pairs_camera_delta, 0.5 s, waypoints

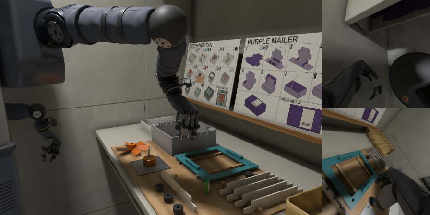R 82 89 841, -8 99 11, 66 14 -74, 26, tips 15 18 124, 15 75 125, 6 43 74, -10 40 66, -21 39 59. L -505 229 1115, -23 97 -11, -49 -21 -85, 10, tips 15 -29 125, 15 -64 125, 6 -44 74, -10 -40 66, -22 -39 60. Base. Camera 1189, -3 -98 -22

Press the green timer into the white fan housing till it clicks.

R: position x=+29 y=+25 z=-116 rotation rx=+1.4 ry=+38.5 rz=+8.5 grip=-1 thumb thumb_x=+0 thumb_y=+0 thumb_z=+0 index index_x=-1 index_y=+0 index_z=+0 middle middle_x=+0 middle_y=+0 middle_z=+0 ring ring_x=+0 ring_y=+0 ring_z=-1 little little_x=+0 little_y=+0 little_z=+0 | L: position x=+0 y=+0 z=+0 grip=-1 thumb thumb_x=+0 thumb_y=+0 thumb_z=+0 index index_x=-1 index_y=-1 index_z=+0 middle middle_x=+0 middle_y=+0 middle_z=-1 ring ring_x=+0 ring_y=+0 ring_z=+0 little little_x=+0 little_y=+0 little_z=+0 | base forward=+0 left=+0 turn_left=+0.0
